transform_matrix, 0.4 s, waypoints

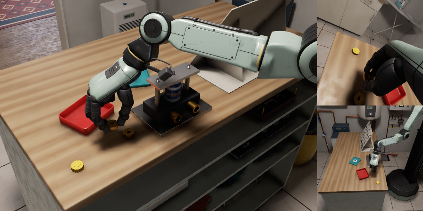R 663 231 71, -1 -1 -100, 63 78 -1, 19, tips 18 36 148, 31 74 150, 7 75 150, -14 52 68. Camera 208 685 628, 45 -64 -62, -81 -58 2
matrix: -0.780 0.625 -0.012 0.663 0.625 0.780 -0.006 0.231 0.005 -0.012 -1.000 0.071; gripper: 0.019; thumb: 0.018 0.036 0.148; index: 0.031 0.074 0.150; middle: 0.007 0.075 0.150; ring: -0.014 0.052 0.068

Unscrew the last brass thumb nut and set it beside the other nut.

matrix: -0.662 0.749 -0.004 0.669 0.749 0.662 0.001 0.260 0.003 -0.003 -1.000 0.026; gripper: 0.004; thumb: 0.019 0.056 0.142; index: 0.029 0.064 0.146; middle: 0.007 0.064 0.146
